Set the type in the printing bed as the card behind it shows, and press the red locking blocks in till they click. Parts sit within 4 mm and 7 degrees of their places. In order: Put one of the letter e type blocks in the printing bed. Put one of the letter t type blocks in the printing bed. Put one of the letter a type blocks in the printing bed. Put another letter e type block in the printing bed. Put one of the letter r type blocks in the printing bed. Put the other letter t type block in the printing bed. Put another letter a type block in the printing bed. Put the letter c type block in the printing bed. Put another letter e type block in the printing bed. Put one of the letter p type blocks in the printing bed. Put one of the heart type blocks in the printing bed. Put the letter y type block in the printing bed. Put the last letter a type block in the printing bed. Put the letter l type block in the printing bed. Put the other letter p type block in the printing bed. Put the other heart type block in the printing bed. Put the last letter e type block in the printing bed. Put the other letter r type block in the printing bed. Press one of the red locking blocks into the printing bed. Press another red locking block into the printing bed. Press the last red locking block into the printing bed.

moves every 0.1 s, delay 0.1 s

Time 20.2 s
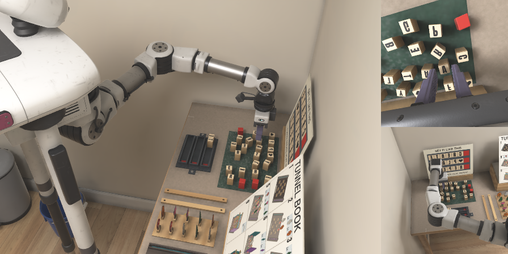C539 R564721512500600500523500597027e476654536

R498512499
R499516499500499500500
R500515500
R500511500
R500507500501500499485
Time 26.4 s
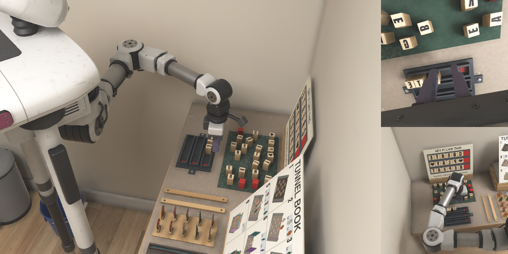C539 R526719493501600501484501401025e450658549

R522503461500494500500
R515507473500496500500
R509508485
hold
hold
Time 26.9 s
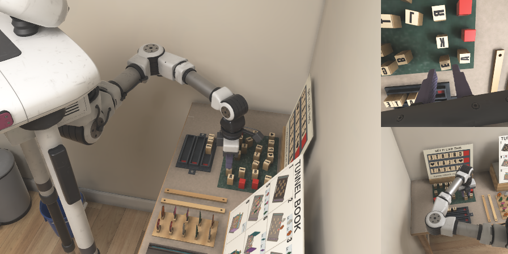C539 R534721477500600501491501400028e469658541

hold
hold
R500506500499501500500
R500512499499502500500
R500516499
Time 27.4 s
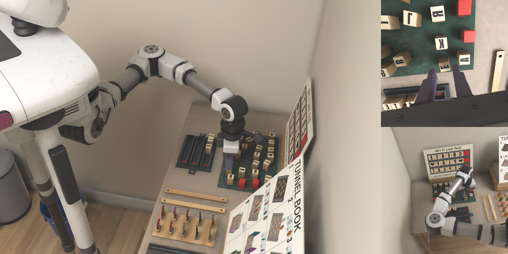C539 R534722477500600500490500400028e469659541

R500515500
R500511500
R500507500500500499484
hold
hold
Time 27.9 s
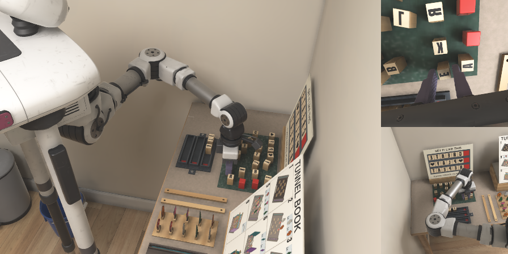C539 R534728477501600500489500401028e469662541

R500500500
R500499500
R500492500
R500484500
R500476500500500500504
